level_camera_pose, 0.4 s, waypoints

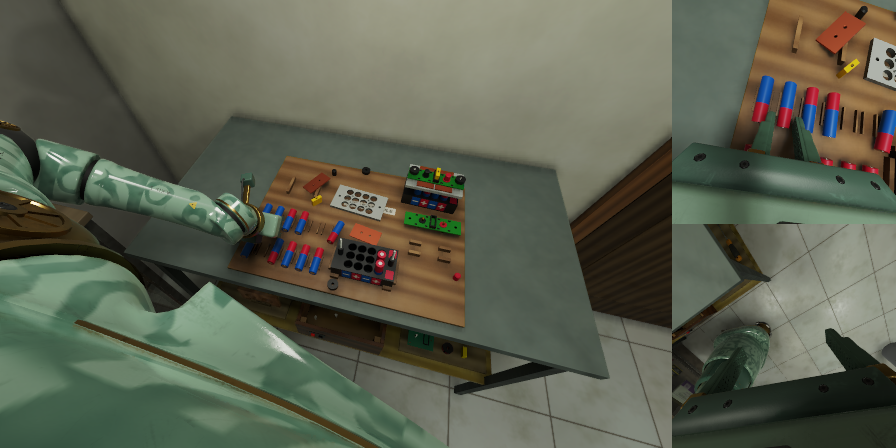R 526 462 -54, 0 100 0, 84 0 -54, 110. L -161 576 407, 14 83 54, 97 0 -25, 25. Base. Head 32 55. Camera 607, 0 82 58, 100 0 0
R631616237500600500584500446110 L460644352514583554597500475025 B500500500 E500500

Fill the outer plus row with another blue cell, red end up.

R632616237 L460645352514583554597500475000
